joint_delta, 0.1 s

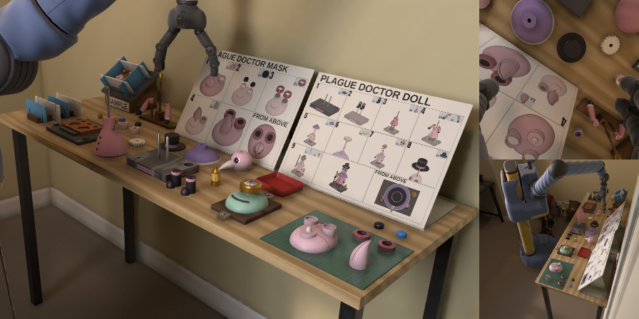R joints -10 130 12 117 -70 34 47, 582 -532 241, 0 0 -100, 11 99 0, 143, tips 0 -84 177, 15 82 179, -15 82 179. Torso joints 508. Base. Camera -953 -822 559, 93 7 -36, 10 -99 5

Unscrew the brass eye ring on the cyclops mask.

R568476449526475494562484t500509499i500490499m500490499 B500500500
